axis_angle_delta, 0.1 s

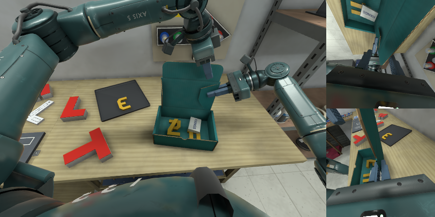R 548 -50 172, -13 88 -46, 99 16 2, 6. L 525 -14 285, 32 -36 -88, 94 25 23, 50. Base. Head 15 46. Camera 106 21 508, 67 18 -72, 26 -97 0

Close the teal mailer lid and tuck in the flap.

right position: -0.5 0.1 -0.7; rotation: -0.11 -0.97 -0.20 2.6; gripper: 0.0
left position: -2.6 -0.3 -0.5; rotation: -0.01 0.03 -1.00 0.9
base: 0.0 0.0 0.0
head: -0.1 0.0
